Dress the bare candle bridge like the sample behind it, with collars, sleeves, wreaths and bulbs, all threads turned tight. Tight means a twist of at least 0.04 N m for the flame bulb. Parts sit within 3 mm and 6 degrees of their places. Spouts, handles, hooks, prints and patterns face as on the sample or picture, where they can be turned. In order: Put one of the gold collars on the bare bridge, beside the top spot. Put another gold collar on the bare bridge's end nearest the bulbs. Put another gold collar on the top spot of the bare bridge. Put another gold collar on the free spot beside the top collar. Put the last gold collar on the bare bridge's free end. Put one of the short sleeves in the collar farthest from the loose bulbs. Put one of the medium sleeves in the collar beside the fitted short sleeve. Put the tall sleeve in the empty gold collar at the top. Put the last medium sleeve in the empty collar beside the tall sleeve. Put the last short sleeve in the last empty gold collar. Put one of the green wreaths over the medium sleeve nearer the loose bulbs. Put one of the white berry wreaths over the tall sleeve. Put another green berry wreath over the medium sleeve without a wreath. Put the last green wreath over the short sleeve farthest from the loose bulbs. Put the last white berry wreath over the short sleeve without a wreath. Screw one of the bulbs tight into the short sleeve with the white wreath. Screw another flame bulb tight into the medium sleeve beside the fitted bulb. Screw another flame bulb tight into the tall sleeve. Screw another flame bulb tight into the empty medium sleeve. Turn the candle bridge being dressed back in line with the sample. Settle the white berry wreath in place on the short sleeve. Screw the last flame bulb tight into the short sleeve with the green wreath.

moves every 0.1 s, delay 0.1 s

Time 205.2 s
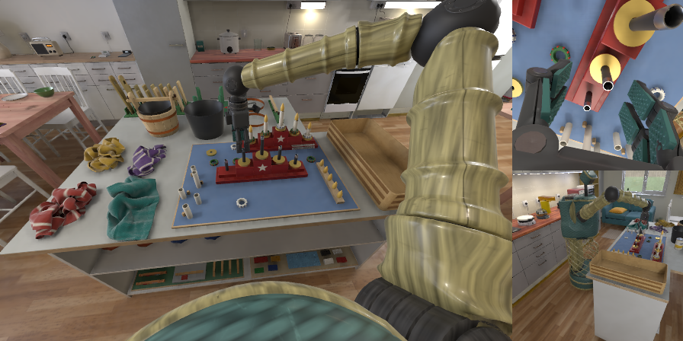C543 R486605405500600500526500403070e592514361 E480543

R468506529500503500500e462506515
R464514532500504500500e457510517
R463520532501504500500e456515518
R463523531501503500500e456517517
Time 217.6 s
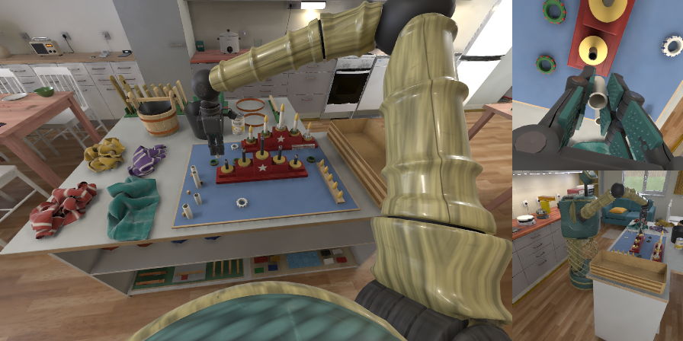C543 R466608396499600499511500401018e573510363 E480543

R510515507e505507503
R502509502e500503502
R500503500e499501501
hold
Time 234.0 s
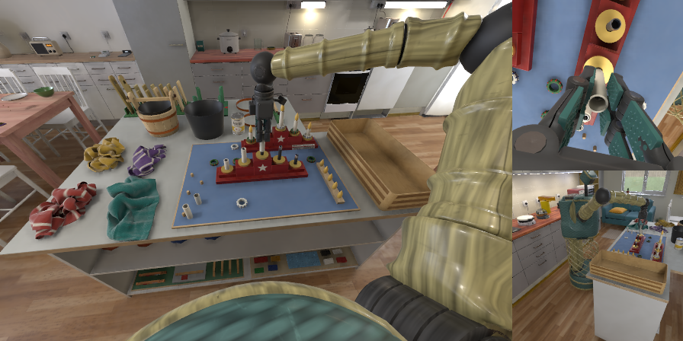C543 R508600404500600499511499401017e613516351 E480543

R500508499
hold
hold
R499500500500500500518
hold
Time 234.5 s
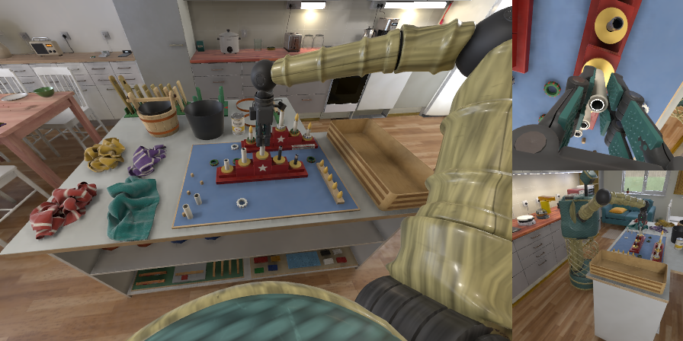C543 R508603404500600500511500401017e613518352 E480543

hold
R500499499
R500497499
R500490499
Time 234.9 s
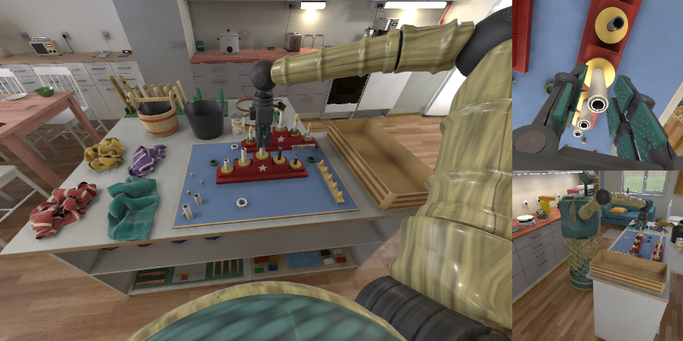C543 R508603404500600500511500401035e613518352 E480543

R499481499
R494471496
R488467490e494487494
R479475482e489487497
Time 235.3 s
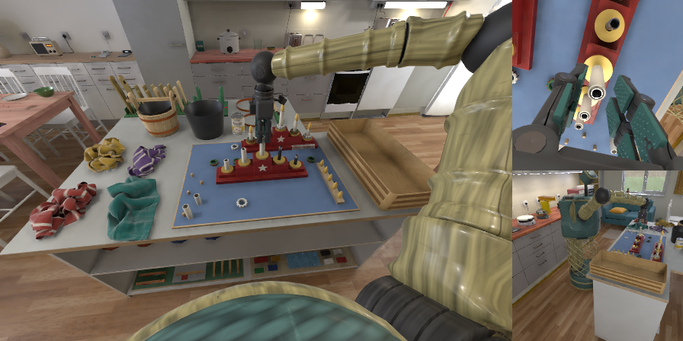C543 R507596403500600500511500401035e612514350 E480543

R471488476e482487501
R464501470e476486505
R460509466e471487507
R459514465e468489508
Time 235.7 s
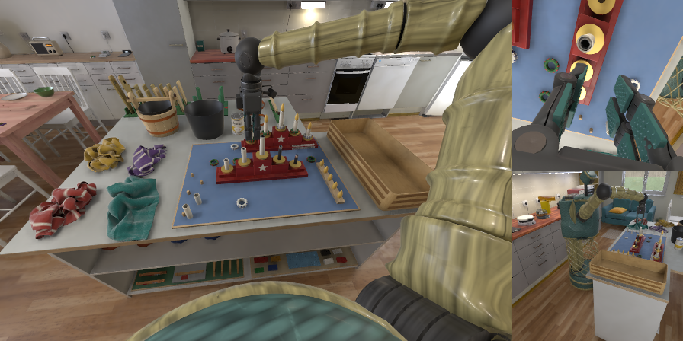C543 R496589393500600500511500401035e605508350 E480543

R459517465e466491509
R460518466e465491509
R460518466e462492509
R460518466e460493508
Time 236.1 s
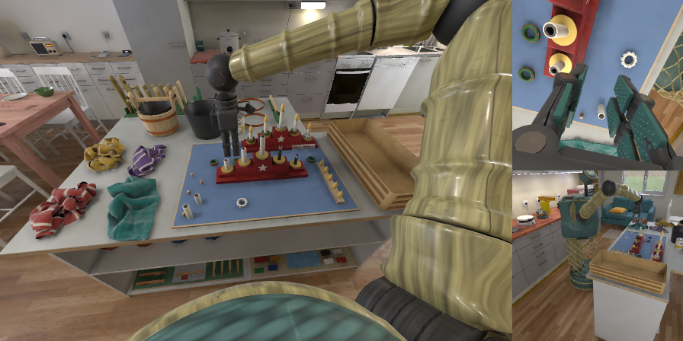C543 R479596379500600500511500401035e590504354 E480543

R460518466e458494507
R460519466e456495507
R461520466e455496506
R462522467e453498505
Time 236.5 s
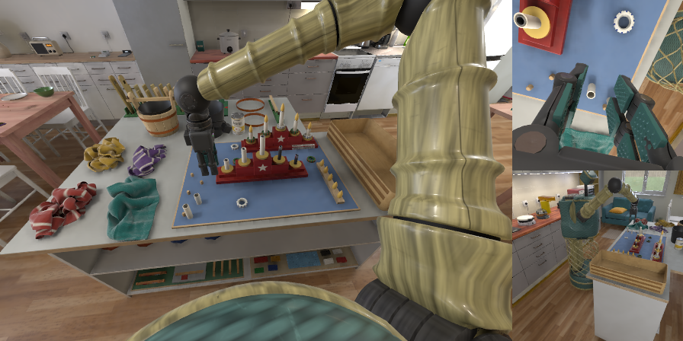C543 R462604364501600500511500401035e572500357 E480543

R463525469e452500505
R467530472e454504505
R472533477e458508505
R482529485e470509505
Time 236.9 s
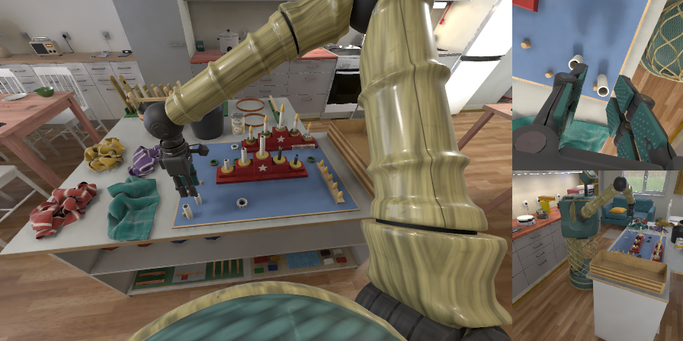C543 R446615351501600500511500401035e551500359 E480543

R492521494e483508505
R498511498
R500504500
hold
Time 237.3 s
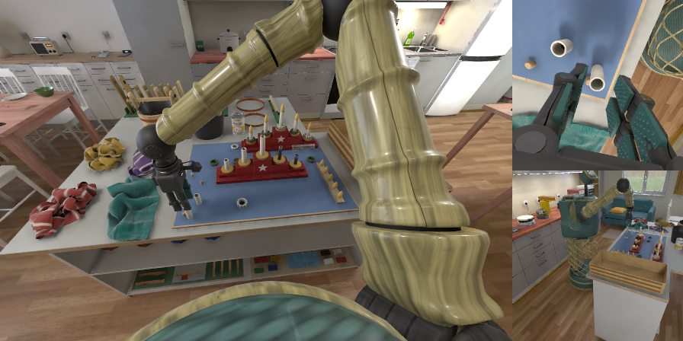C543 R441625347500600500511500401035e542503360 E480543

hold
hold
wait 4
R501507500
R500514500
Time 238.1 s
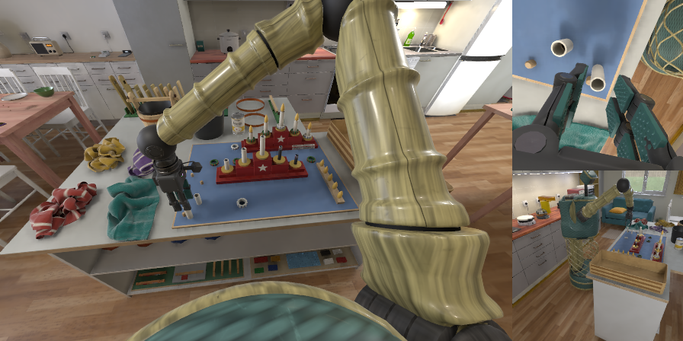C543 R441625347500600500511500401035e542503361 E480543

R500520500
R500522500
R500519499e493510506
R500513499
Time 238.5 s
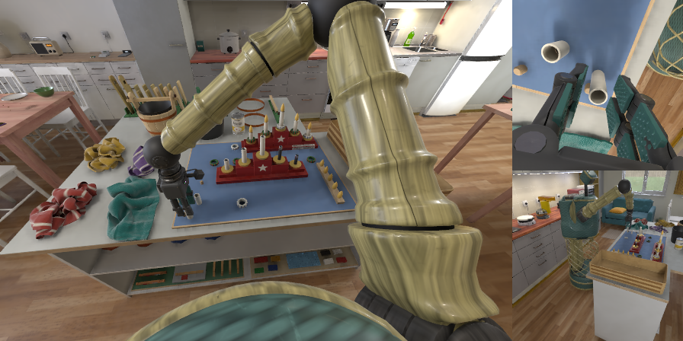C543 R441633347500600500511500401035e538506362 E480543

R500506500
hold
hold
R500500500500500500479
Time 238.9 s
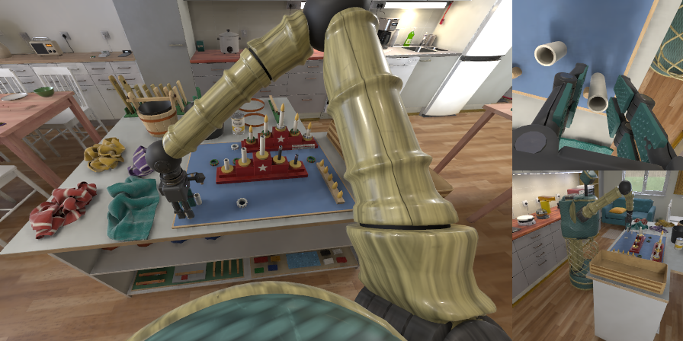C543 R441636347500600500511500401035e537508363 E480543

hold
hold
hold
R500498500
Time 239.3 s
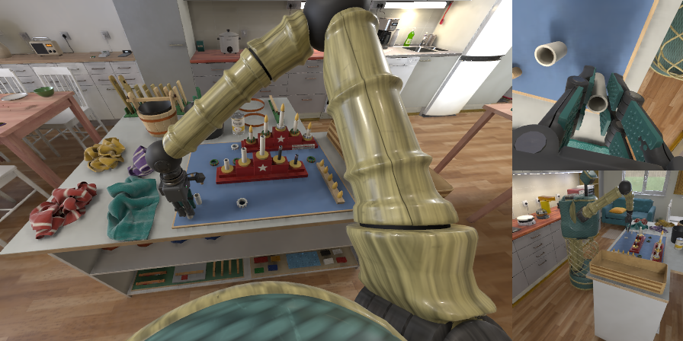C543 R441636347500600500511500401018e537508363 E480543

R500492500500500500495
R500483500
R503470502
R508461505e526486493
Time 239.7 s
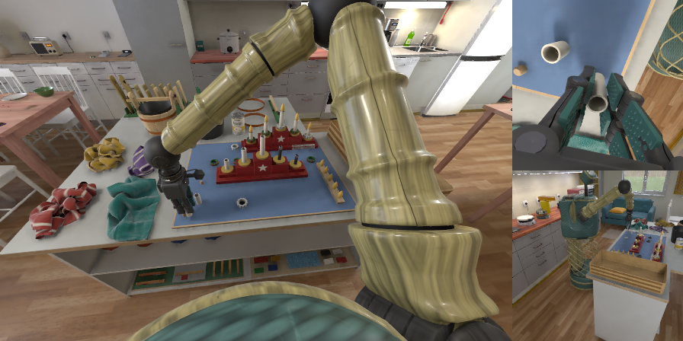C543 R442631347500600500511500401018e539506362 E480543

R518460512e537489494
R528463519e545491494
R535469524e550495494
R538474526e550499494
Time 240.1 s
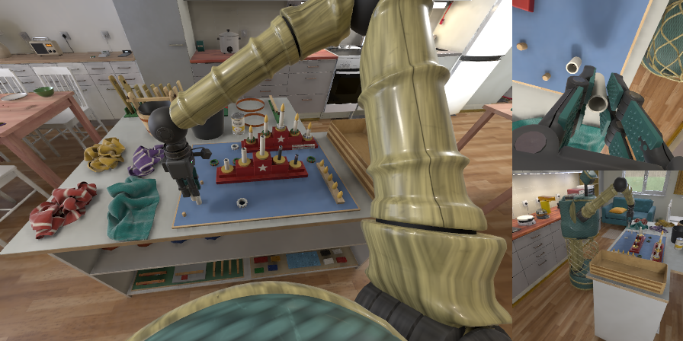C543 R451614353499600500511500401017e554501359 E480543

R540479528e550502494
R541481529e549503494
R542483529e547505493
R542483530e546507491
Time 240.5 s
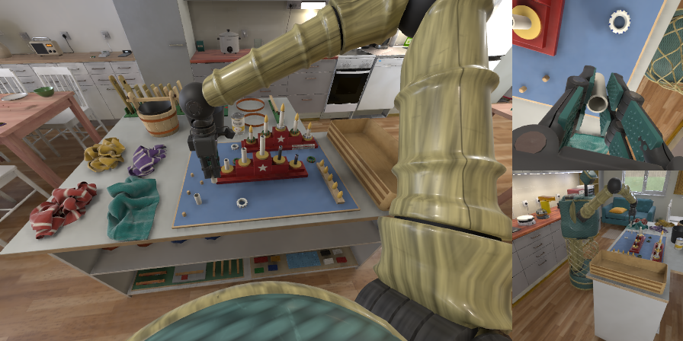C543 R468605365499600500511500401017e576501357 E480543

R542484530e544508490
R542484529e542508489
R542484529e540509488
R542483529e538510488
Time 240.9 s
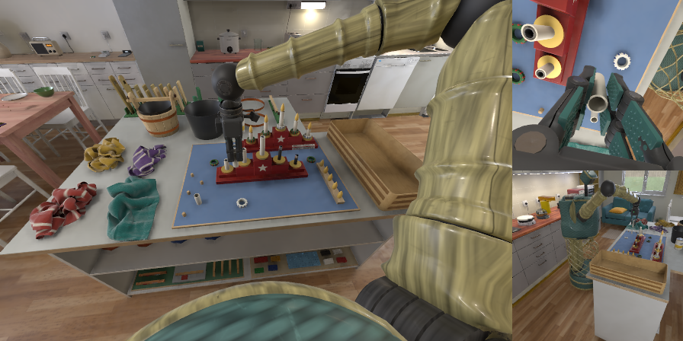C543 R486598377499600499511500401017e596505353 E480543

R542483529e535511488
R542484530e533511488
R541485530501500499500e530511488
R542486530e529512489
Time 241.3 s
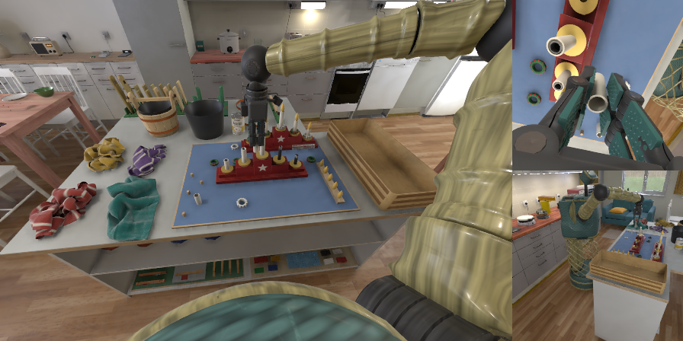C543 R504591390499600499511500401017e612510347 E480543

R541492529e526514491
R539498528e523515492
R532509523e517515496
R525518518
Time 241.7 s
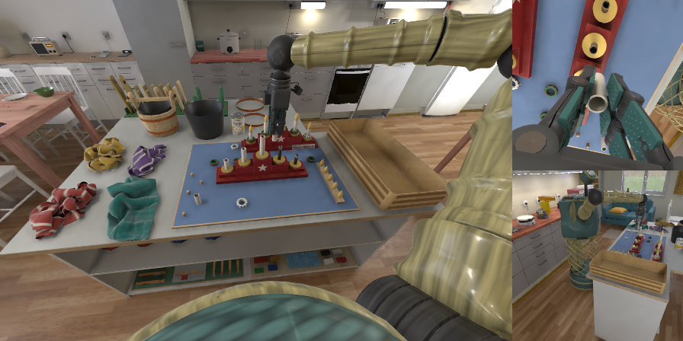C543 R521589402499600500511500401017e624516343 E480543

R514521511
R505518505
R501510500
hold
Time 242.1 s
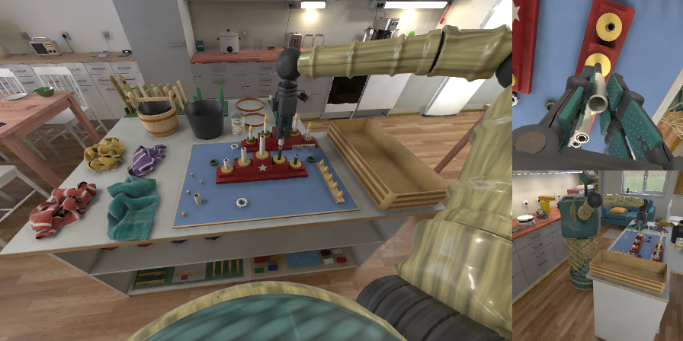C543 R527597406500600500511500401017e628521343 E480543

hold
hold
R499504500
R499508500
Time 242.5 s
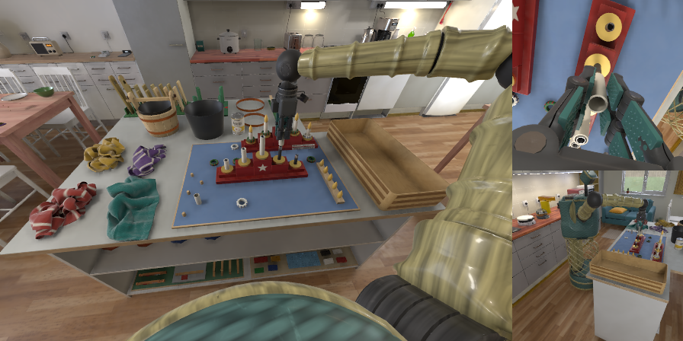C543 R527597406500600500511500401017e628521343 E480543

R500510500
R500512500
R500517500e501508504
R500523500e501510506
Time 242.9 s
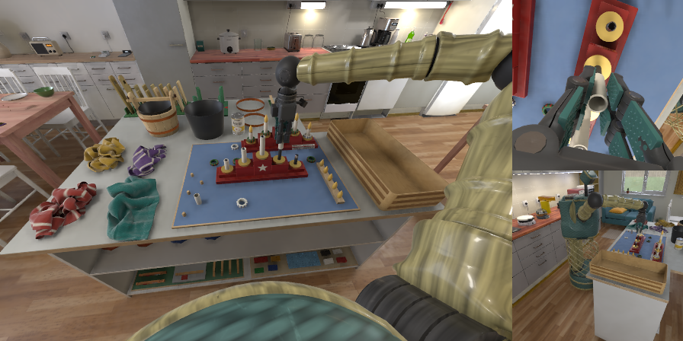C543 R527602406500600500511500401018e628522344 E480543

R500527499e500510506
R500527499
R500521500
R500513500
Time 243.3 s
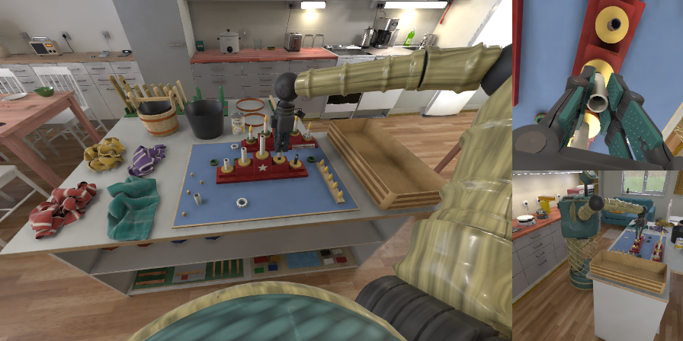C543 R527613405500600500511500401018e628526346 E480543

R500506500
hold
hold
R500500500500500500518
hold
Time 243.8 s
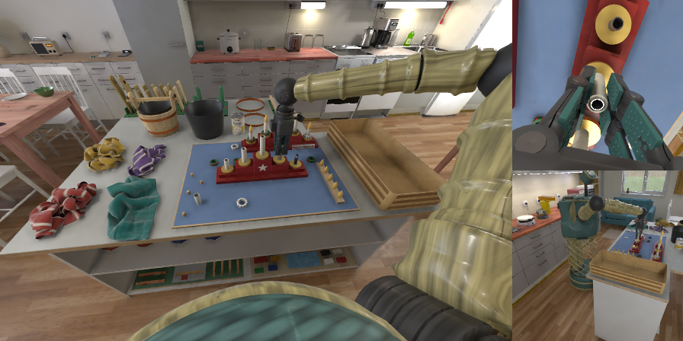C543 R527616406500600500511500401017e627527347 E480543

hold
hold
R499498499
R499490499
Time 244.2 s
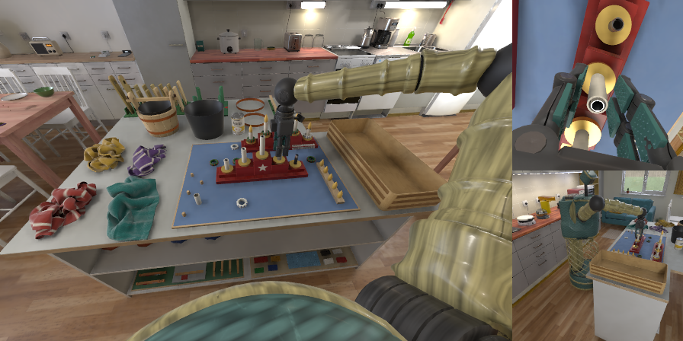C543 R527616406500600500511500401036e627527347 E480543

R498479499
R496466498e501491494
R493456496e499487493
R487452493e494481493
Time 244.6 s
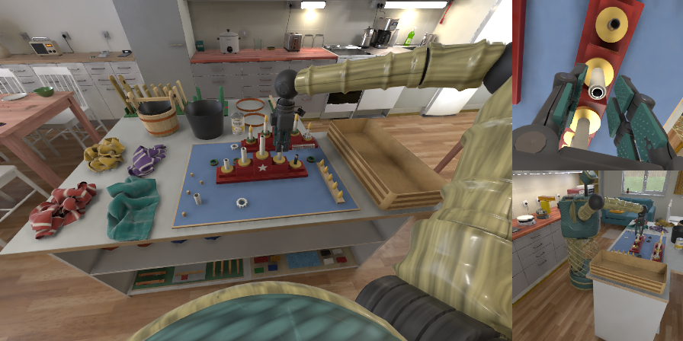C543 R527608405500600500511500401036e627524346 E480543

R481455489e488479496
R474465486e484480499
R470478484e481482503
R466491482e477484506
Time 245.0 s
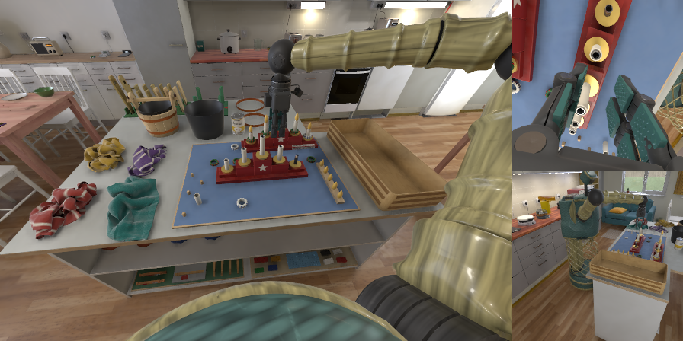C543 R519589401500600500511500401036e623516344 E480543

R463501480e474486509
R458509478e470487511
R456514477e467488513
R455519476e464490514
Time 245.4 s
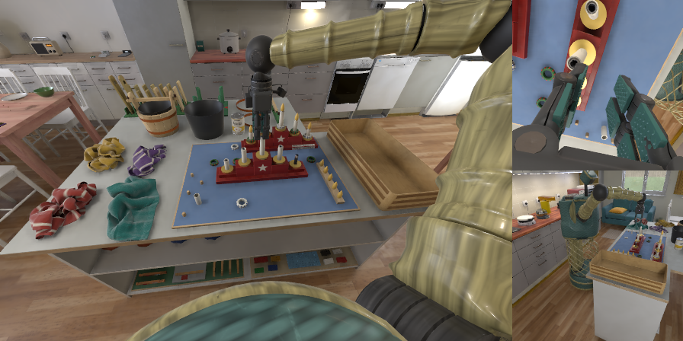C543 R503588393500600500511500401036e612509347 E480543

R455519476e463491514
R455519476e460493514
R455519476e459493513
R455519475e457494512
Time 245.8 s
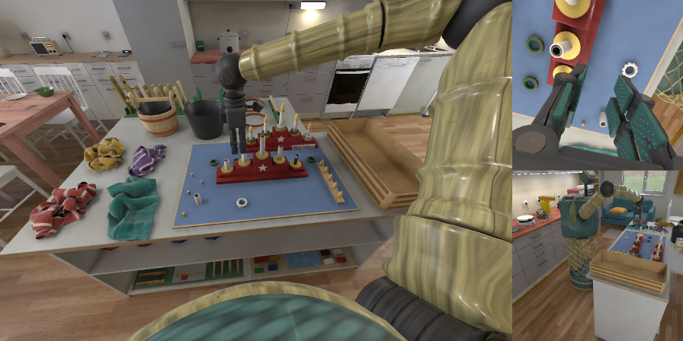C543 R484596383501600500511500401036e595505353 E480543

R455520475e455495511
R456521476e454498511
R457523477e454501511
R459528479
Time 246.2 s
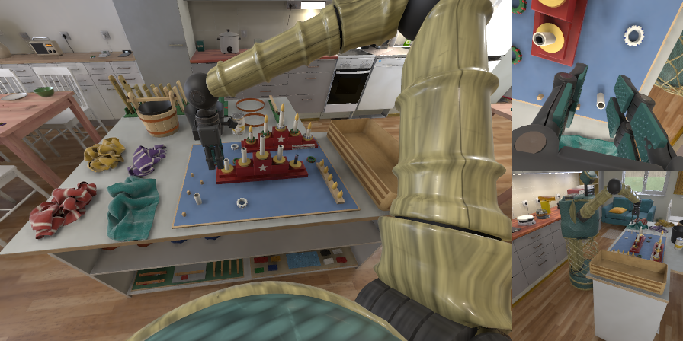C543 R465605373501600500511500401036e575502358 E480543

R463534480
R470538484e460511511
R478539489e468515512
R488533495
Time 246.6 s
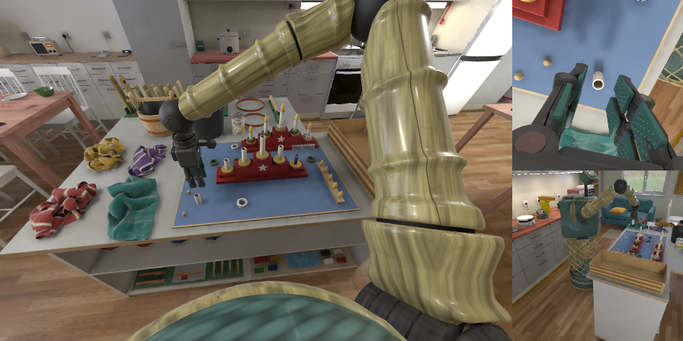C543 R450619364501600500511500401036e555505362 E480543

R495524498
R499512499
hold
hold
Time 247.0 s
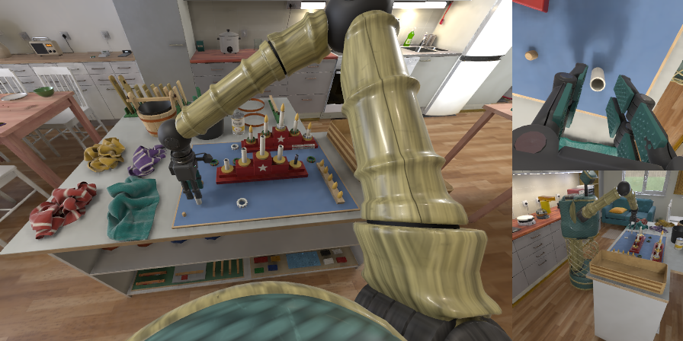C543 R446629362500600500511500401036e548509365 E480543

hold
R500505500
R500512500
R500518500
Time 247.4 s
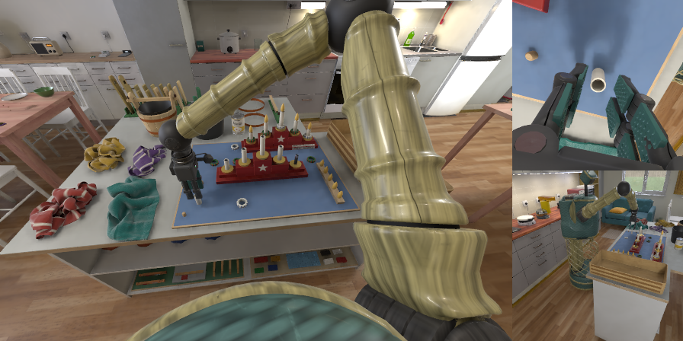C543 R446630363500600501511500401036e548509365 E480543

R499519499e496511507
R500515499e496510506
R500511500e497506503
R500506500e498502501
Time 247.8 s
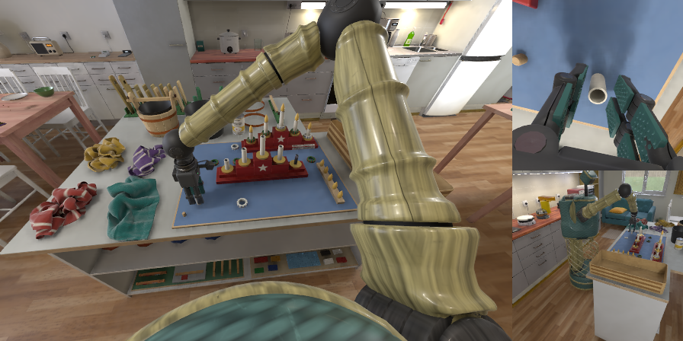C543 R446637363500600500511500401036e546513367 E480543

Re499501500
hold
hold
R500499499500500500479
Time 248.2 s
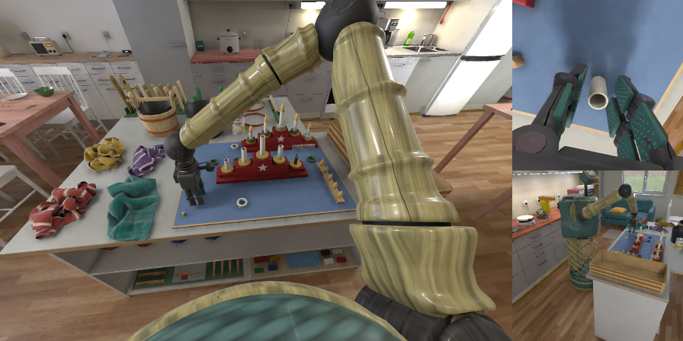C543 R446639363500600500511500401036e545513367 E480543

hold
R500500500
hold
R499496500
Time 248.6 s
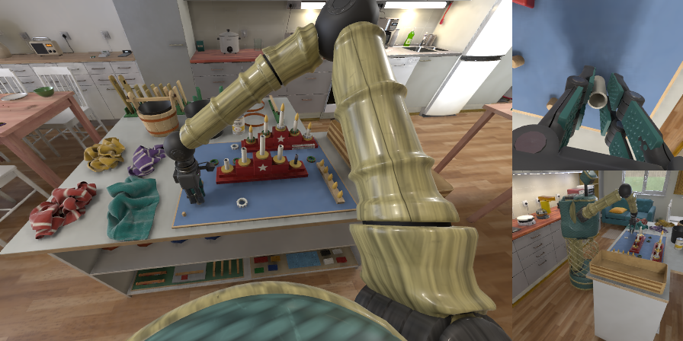C543 R446639363500600500511500401018e545513367 E480543

R499488500500500500495
R502475500
R505462502e520485492
R513456505e529485491
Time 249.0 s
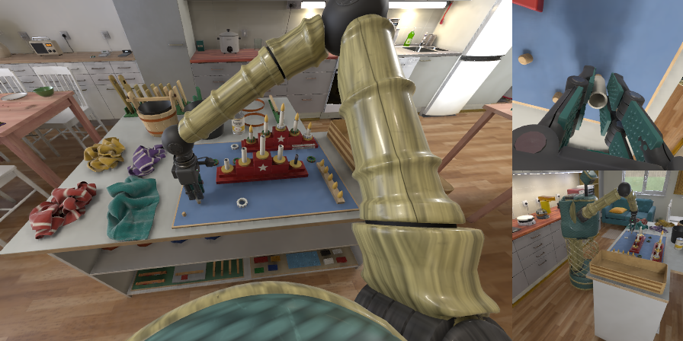C543 R447631363500600501511501401018e547510366 E480543

R523456511e539486489
R533461515e546489489
R539466518e550493489
R543472519e550496489
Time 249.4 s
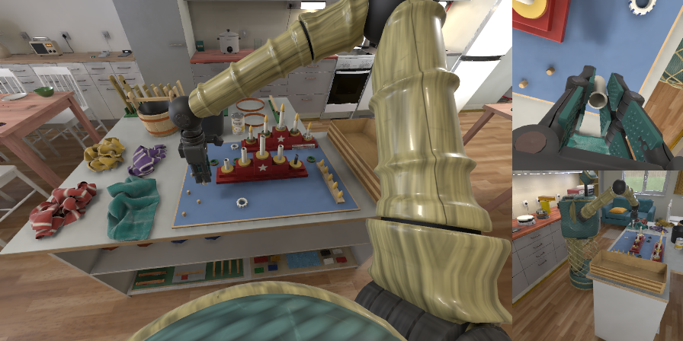C543 R458614368500600500511501401018e563505361 E480543

R545477521e550500489
R547479522e550503488
R548481522e549505486
R548481522e548506485
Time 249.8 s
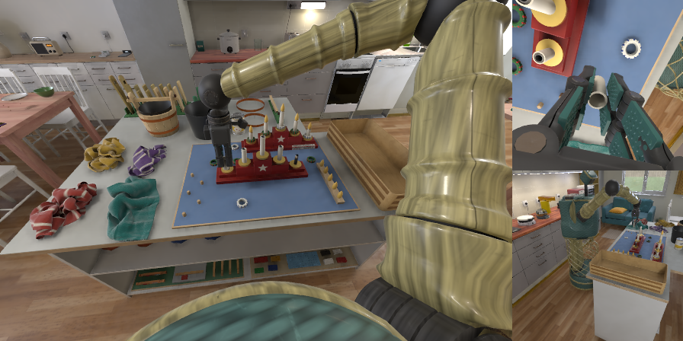C543 R477604377499600500511500401018e586504356 E480543

R547481521e545508485
R548481522e544509484
R548481522e541510483
R548481522e539511483
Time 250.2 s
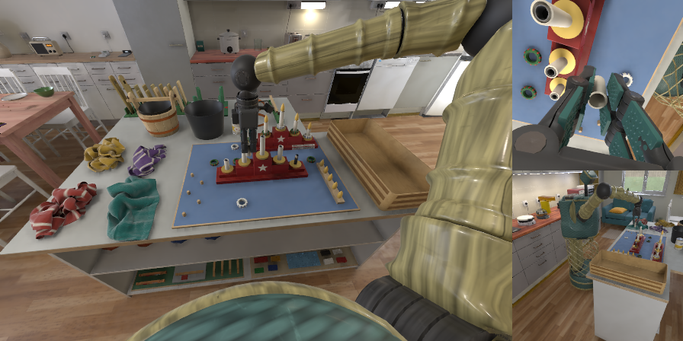C543 R498595386499600500511500401018e606508350 E480543

R547481522e537512483
R547481522e534513483
R547482522e532514484
R545486521e528514486
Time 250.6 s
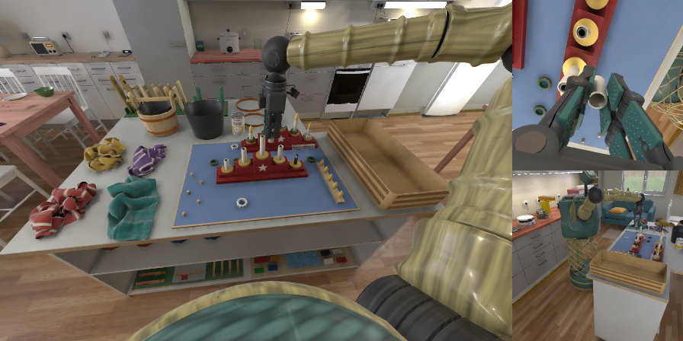C543 R518587395499600500512500401018e623513342 E480543

R542492520e525514488
R538502518e521516491
R534512516e519518493
R530526514e516520496
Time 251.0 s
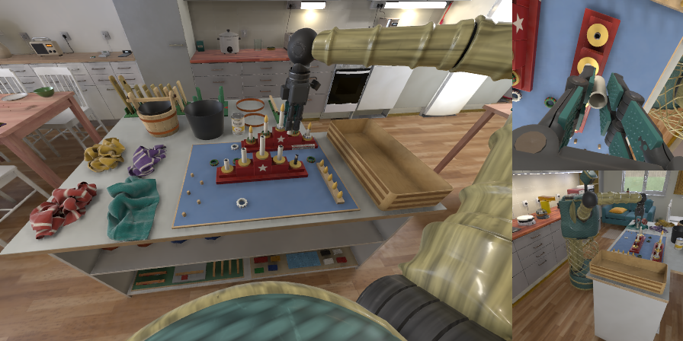C543 R535586403499600500511500401018e634521337 E480543

R524539512e514522500
R517547508e510521503
R510547505e507518504
R505540502e503514505
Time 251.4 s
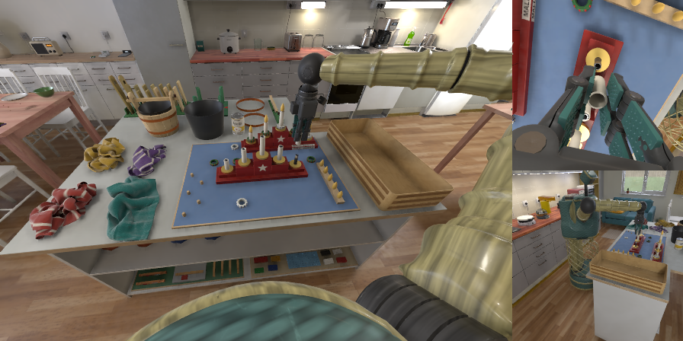C543 R545603407500600499511499401018e640529336 E480543

R501528500e501509504
R500516499e501505502
Re500503501
R499500500
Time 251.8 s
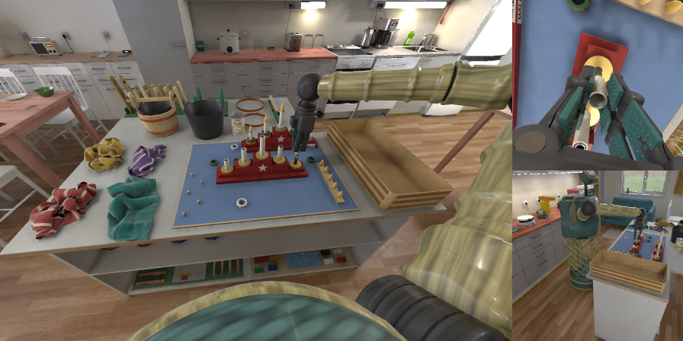C543 R546614408500600500511500401018e641534338 E480543

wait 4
R499499499
hold
hold
R500500499
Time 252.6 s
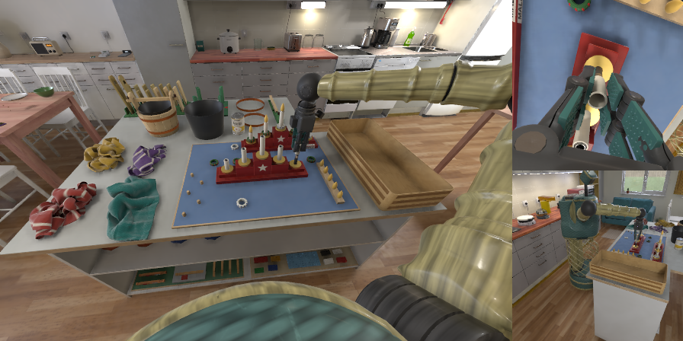C543 R546613408500600500511500401018e641534338 E480543

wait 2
R499503500
R499508500
R499512499
R500513499
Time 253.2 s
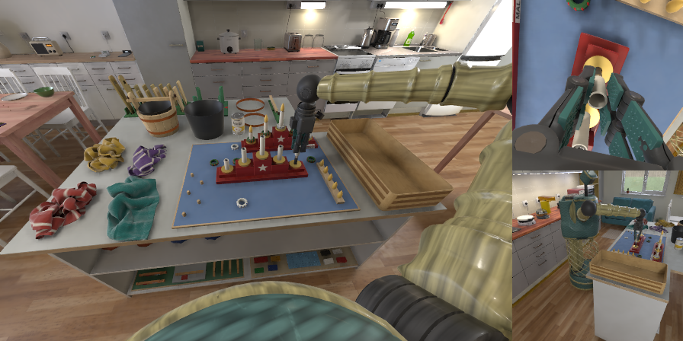C543 R546615408500600500511500401018e641534339 E480543

R500518500
R499524500
R499522500
R500515499
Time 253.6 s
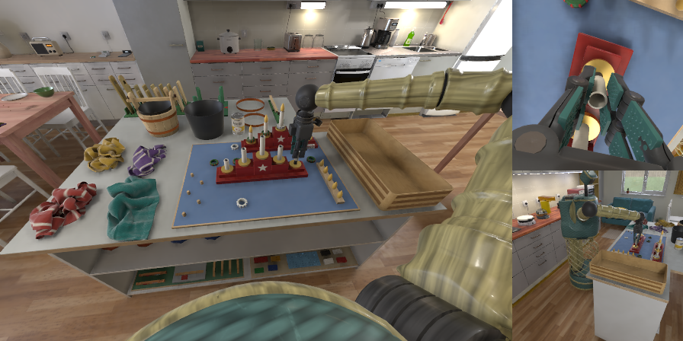C543 R546623408500600500511500401018e640536340 E480543

R500507499
hold
hold
R499500499500500500540
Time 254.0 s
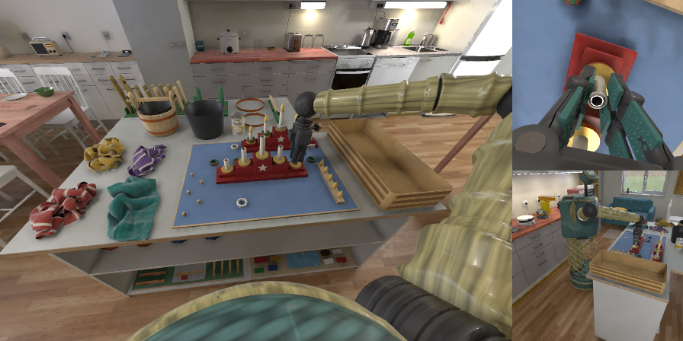C543 R546627408500600500511500401018e640537341 E480543

hold
hold
hold
R500499500
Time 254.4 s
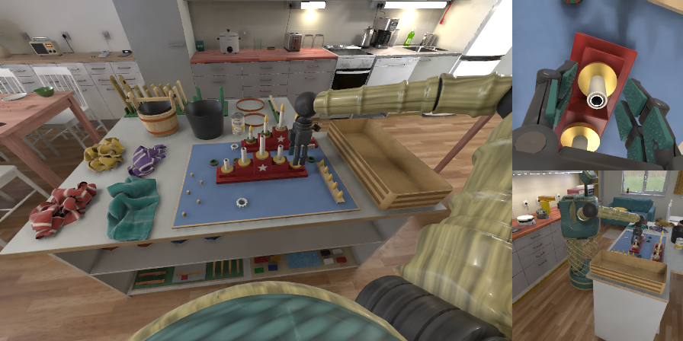C543 R546628407500600500511500401058e640537341 E480543

Re502504500
R500498500
R500490500500501500500
R502480502500503500500
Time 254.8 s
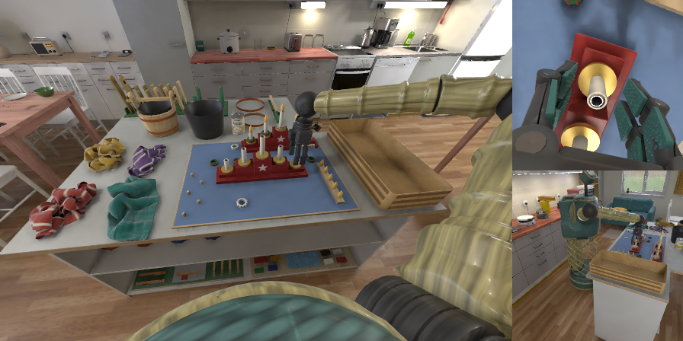C543 R546627407500600500511500401058e640538341 E480543

R507473506500510500500
R514473511500518500500
R521481517500525500500e506499493
R525492520500530500500e506503495
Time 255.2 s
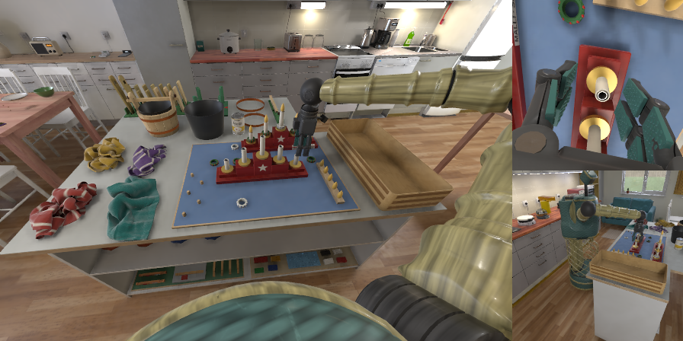C543 R550616411499600500492500400058e642535338 E480543

R526502522500532500500e504504497
R526508522500532499500e503505499
R525516520500531499500e502505500
R524524519500529500500e501506502
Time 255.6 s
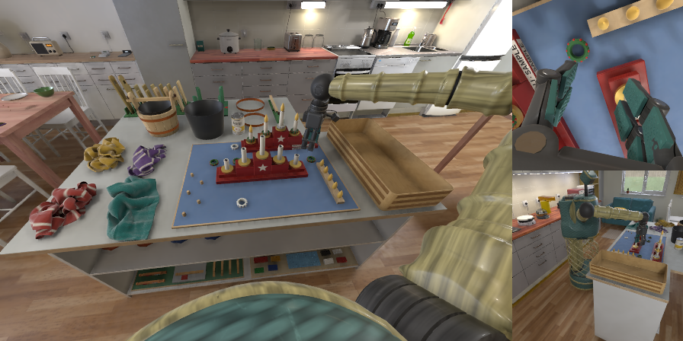C543 R562618420500600500447500415058e644537336 E480543

R519534515500523500500e500509505
R513540511501516500500e498510507
R506535505501509499500e498509506
R502524501
